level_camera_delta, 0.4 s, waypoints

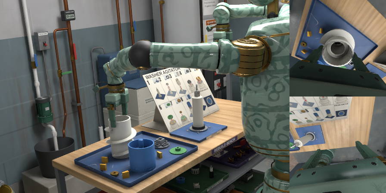R 363 295 1792, 0 100 0, 62 0 78, 110. L -139 461 1407, -1 100 0, 42 0 91, 88. Base. Camera 613, -2 25 97, 100 8 0

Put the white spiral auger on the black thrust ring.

R500500500 L500495500500500500490 B500500500
